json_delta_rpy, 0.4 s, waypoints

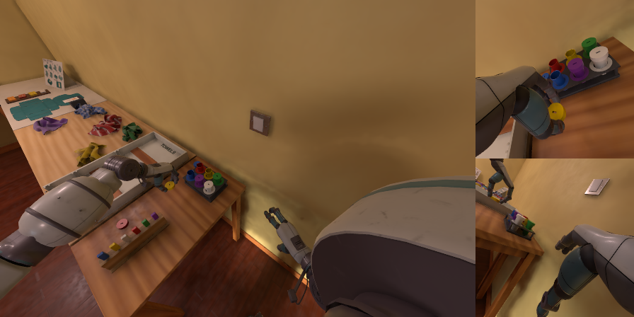R 278 -308 73, 57 -10 -82, 80 -14 58, 119, tips 21 -14 152, 30 130 154, 6 130 154. L 713 1 102, -1 0 -100, -53 85 1, 36, tips 22 -29 153, 34 -85 154, 8 -86 154. Camera 135 -43 742, 61 -37 -70, -52 -85 0

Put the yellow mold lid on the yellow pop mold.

{"right": {"position": {"x": 0.2, "y": 0.1, "z": 0.3}, "rotation": {"roll": 0.0, "pitch": -0.1, "yaw": 0.0}, "thumb": {"thumb_x": -0.1, "thumb_y": 0.1, "thumb_z": 0.0}, "index": {"index_x": 0.0, "index_y": -0.1, "index_z": 0.0}, "middle": {"middle_x": 0.0, "middle_y": -0.1, "middle_z": 0.0}}, "left": {"position": {"x": 9.9, "y": -163.2, "z": 31.4}, "rotation": {"roll": -0.2, "pitch": -0.3, "yaw": 25.8}, "grip": 0.18, "thumb": {"thumb_x": 2.3, "thumb_y": -29.2, "thumb_z": -8.0}, "index": {"index_x": -1.9, "index_y": 14.6, "index_z": -3.8}, "middle": {"middle_x": -0.2, "middle_y": 13.8, "middle_z": -4.8}}}
